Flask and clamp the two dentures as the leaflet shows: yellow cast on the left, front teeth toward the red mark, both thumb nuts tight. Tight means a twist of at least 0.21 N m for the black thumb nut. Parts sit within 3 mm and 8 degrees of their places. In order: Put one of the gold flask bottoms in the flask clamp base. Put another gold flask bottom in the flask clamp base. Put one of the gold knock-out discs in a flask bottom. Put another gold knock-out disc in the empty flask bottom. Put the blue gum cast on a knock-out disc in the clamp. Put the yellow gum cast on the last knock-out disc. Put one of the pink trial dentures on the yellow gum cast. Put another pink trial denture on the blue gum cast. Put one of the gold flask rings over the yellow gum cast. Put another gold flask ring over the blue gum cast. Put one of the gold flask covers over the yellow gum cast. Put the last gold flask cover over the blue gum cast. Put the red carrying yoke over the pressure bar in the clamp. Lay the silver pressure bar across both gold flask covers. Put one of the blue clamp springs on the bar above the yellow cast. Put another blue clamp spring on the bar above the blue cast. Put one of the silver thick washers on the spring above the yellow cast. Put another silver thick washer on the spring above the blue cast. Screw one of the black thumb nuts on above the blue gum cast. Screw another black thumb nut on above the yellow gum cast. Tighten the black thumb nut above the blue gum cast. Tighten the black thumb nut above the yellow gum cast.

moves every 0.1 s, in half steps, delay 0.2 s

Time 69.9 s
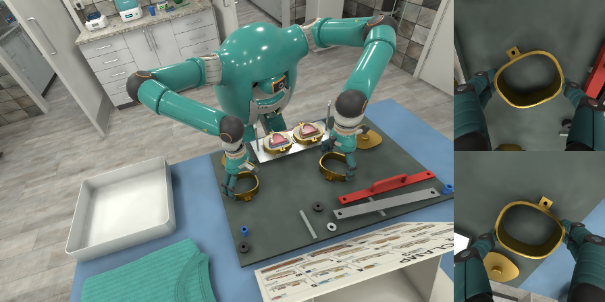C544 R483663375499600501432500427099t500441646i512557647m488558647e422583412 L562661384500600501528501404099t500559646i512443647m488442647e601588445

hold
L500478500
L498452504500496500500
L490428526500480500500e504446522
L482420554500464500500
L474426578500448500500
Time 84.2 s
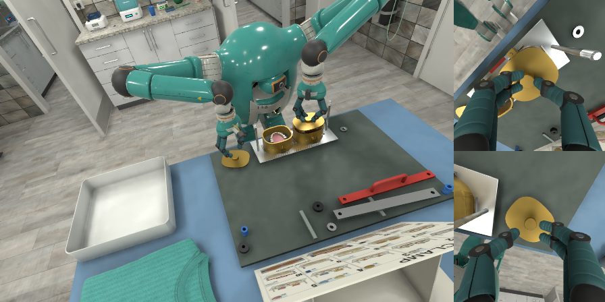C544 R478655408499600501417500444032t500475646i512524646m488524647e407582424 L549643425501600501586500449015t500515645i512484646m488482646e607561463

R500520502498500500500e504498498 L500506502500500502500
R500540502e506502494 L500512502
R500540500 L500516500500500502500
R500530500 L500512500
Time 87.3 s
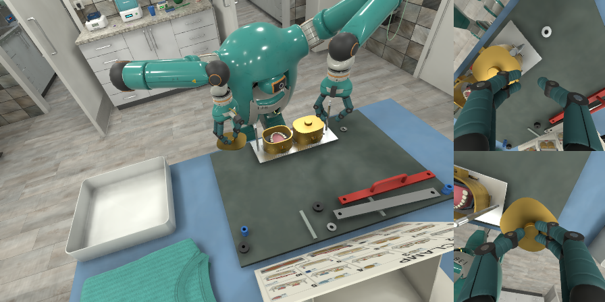C544 R479633408499600500417499444015t500484645i512517646m488516647e406577428 L570639414499600501586501449027t500523645i512479646m488478646e618565469

R580420522500476500500e574444474 L536504482
R600448526500470500500e592452464
R612482530500466500500
R610514530500466500500 L500500500
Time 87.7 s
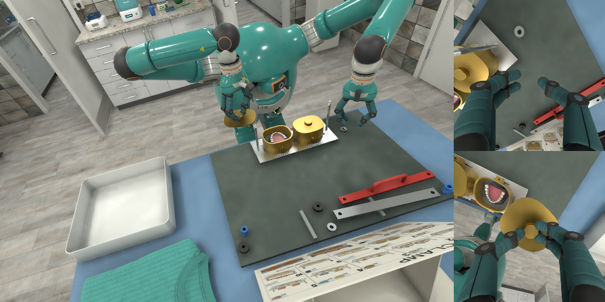C544 R491617412500600500426500433015t500484645i512517646m488516647e416569424 L579640409499600500586501449028t500523645i512479646m488478646e621567469

R598548526500470500500 L500500500
R580576520500476498500
R548598512500484498500
R520604504e528530474
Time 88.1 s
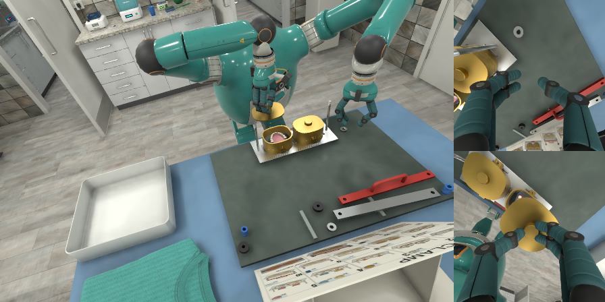C544 R516625418499600500445499417015t500484645i512517646m488516647e441565413 L579640410500600500586500449028t500523645i512478646m488478646e621568469

R504584500e510524482
R500554500500500498500
R498526500
hold
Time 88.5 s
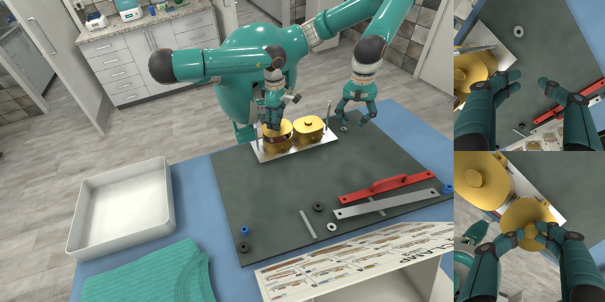C544 R518642418500600500448500415015t500484645i512517647m488516647e445570409 L579640409500600500586500449028t500523645i512478646m488478646e621567469

hold
hold
hold
Lt500503501i500497501m500497501
Lt500515504i500485504m500485504
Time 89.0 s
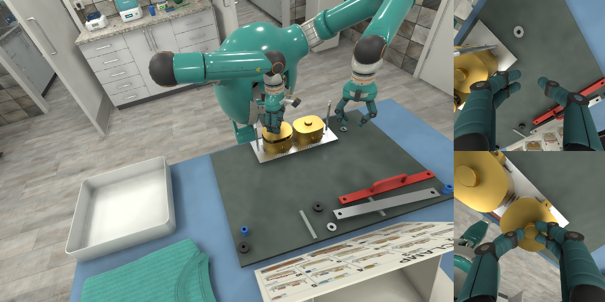C544 R518644418500600500447500415015t500484645i512517646m488516647e445571408 L579640409500600500586500449028t500523645i512478646m488478646e621567469

Lt500534505i500466504m500467504
Lt500541501i500460501m500460501
Lt500535497i500463497m500463497
Lt500521496i500477496m500477496
Lt500513497i500488497
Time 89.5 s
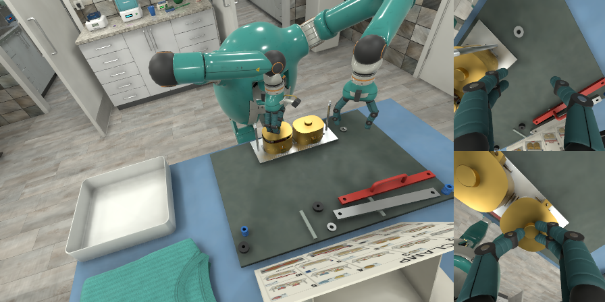C544 R518644418500600500448500415015t500484645i512517646m488516647e445571408 L579640409500600500586500449086t500552651i512449651m488449651e621567469

Lt500506498m500496498
hold
R500502502500498500500 Lt500500499
R500508502500496502500
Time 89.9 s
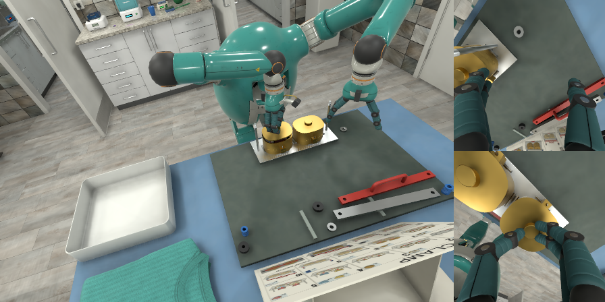C544 R518644418500600500447500415015t500484645i512517646m488516647e445571408 L579640409500600500586500449126t500576646i512427647m488427647e621567469

R500514500
R500514500
R500510500
R500504500498500500500
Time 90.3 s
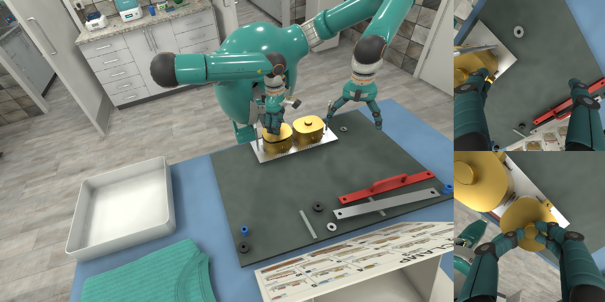C544 R518647418499600500449499414015t500484645i512517646m488516647e446572408 L579640409500600500586500449126t500575645i512426647m488426646e621567469

hold
hold
R500502500t500524488i500480491m500480491
Rt500508497i500493498m500493498
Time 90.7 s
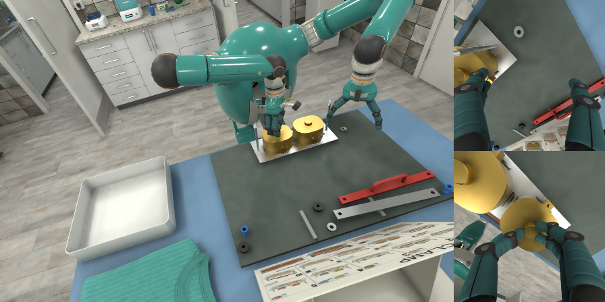C544 R518648418499600499449498414016t500483645i512517647m488516647e447572408 L579640410500600500586500449126t500576645i512426647m488426646e621567469

Rt500499500i500501500m500501500
Rt500498500i500502500m500502500
Rt500497500i500503500m500503500
hold
Rt500498500m500502500
Rt500498500i500501500
Ri500502500m500502500
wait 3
R498476486 Lt500495500i500504499m500505500
R498452466t500498500 Lt500487500i500512499m500512500
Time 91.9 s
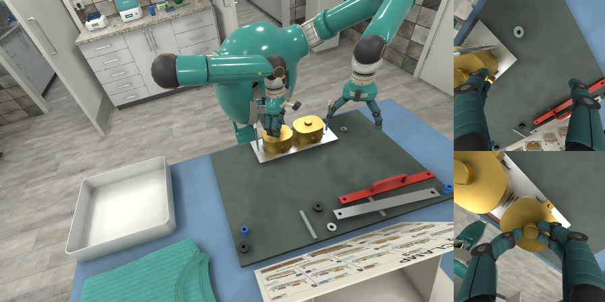C544 R518648418499600499449499414023t500480644i512521646m488520646e447572408 L579640410500600500586500449126t500576645i512426647m488426646e621567469

R498446428i500499500 Lt500488500i500511500m500512500
R496460394502500500500t500500501i500499500e486506500 Lt500490500i500511500m500511500
R496496378t500500501e500516492 Lt500493500i500505500m500504500
R496530380 Lt500494500i500504500m500505500
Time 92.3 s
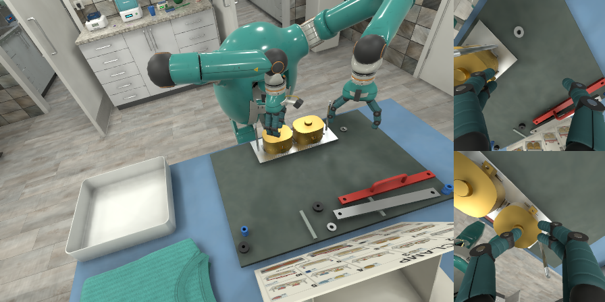C544 R518639407500600499449499414026t500478645i512521646m488521646e444572409 L579640410500600500586500449109t500563646i512437647m488438647e621567469

R498544404 Lt500495500i500504500m500505500
R498540430 Lt500501500i500505500
R500524464 Lt500500499
R500508488 Lt500498500
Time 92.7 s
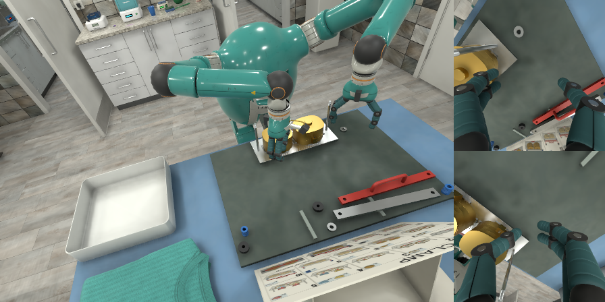C544 R516644385499600501449500414025t500478645i512521646m488521646e445577406 L579640409500600500586500449095t500556646i512443647m488445647e621568469

Rt500499500 Lt500494500i500505500m500505500
R500500500500500498500 Lt500498500i500501500m500501500
Lt500494500i500505500m500505500
Lt500501500i500498500m500498500
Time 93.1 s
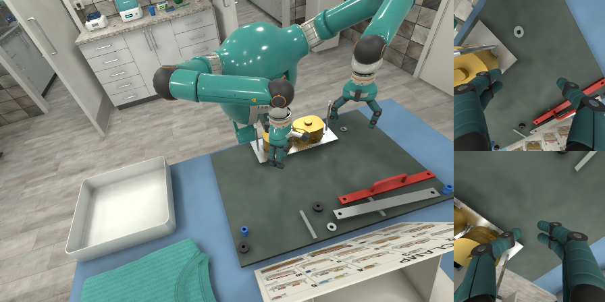C544 R516646382499600500449500414026t500478646i512521646m488521646e446579405 L579640410500600500586500449089t500554646i512448647m488448647e621567469

Lt500502500 B500500501
B501504507
B503512520
B504520534
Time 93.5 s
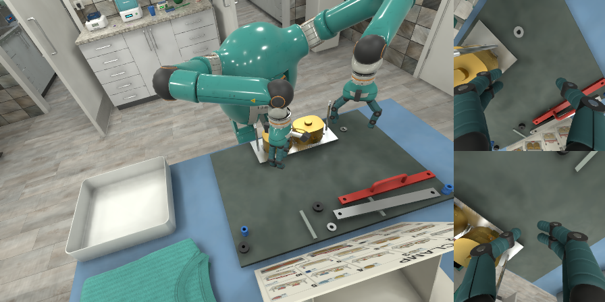C544 R517646382500600500449500414026t500478646i512521646m488521646e445579404 L579640410500600500586500449090t500554646i512447647m488447647e621568469

B505526545
B505530552
B506532556
B506532555
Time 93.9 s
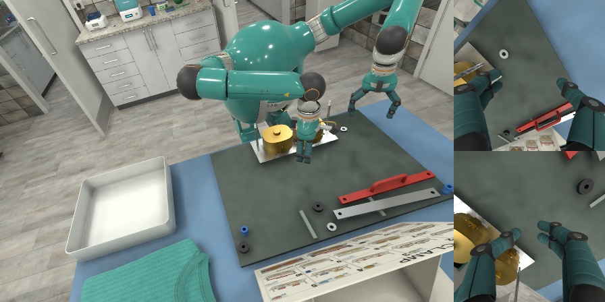C544 R540646385500600500459500409026t500478646i512521646m488521646e463579400 L599640419500600500591500459091t500555646i512447647m488447647e632568481

B505529550
B504523541
B503515528
B502507514
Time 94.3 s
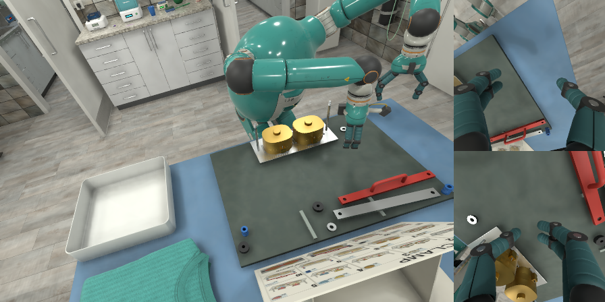C544 R577646395500600500475500403026t500478646i512521646m488521646e502579397 L629640439499600500597501475091t500555646i512447647m488447647e652568508

hold
hold
R498500500
hold
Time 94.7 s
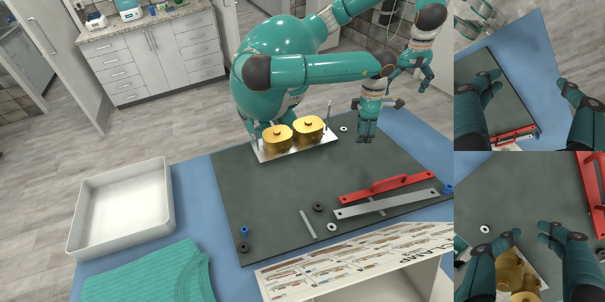C544 R581646396500600500477500403026t500478646i512521646m488521646e506579397 L632640442500600500597500477091t500555646i512447647m488447647e654568511

hold
hold
hold
R504500478500492500500t500497500i500503500m500503500 Lt500493500i500506500m500506500
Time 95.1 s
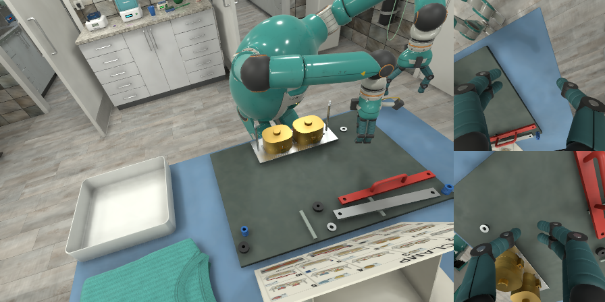C544 R581646397500600500477500403026t500478646i512521646m488521646e506579397 L632640442500600500597500477091t500555646i512447647m488447647e654568511

R512498454500482502500 Lt500487495i500512497m500512497
R520500428500472504500t500498500 Li500512496m500512496
R524500408498464504500 Li500513489m500513489
R526498396498460504500 Lt500494494i500506493m500506493
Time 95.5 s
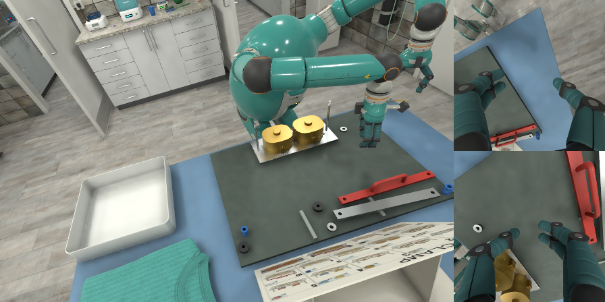C544 R583646388499600500489500401031t500475646i512523646m488523646e509582397 L632640442500600500597500477069t500543642i512457644m488457644e654568511

R526500396498460502500e562522504 Lt500494492i500504493m500504493
R524512408498464502500 Lt500496494i500503494m500503494
R520524424498470502500 Lt500498497
R512532456498482502500 Lt500499499
